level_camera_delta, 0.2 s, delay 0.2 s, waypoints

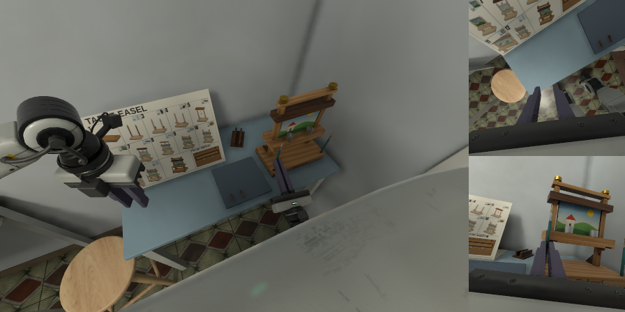R 161 542 378, -23 -25 94, 97 1 23, 7. L -248 426 180, 0 100 0, 100 0 1, 30. Base. Head -23 53. Camera 1352, 0 80 61, 100 0 0

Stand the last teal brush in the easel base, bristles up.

R502504499500500500493 L499500500500500500500 B500500500
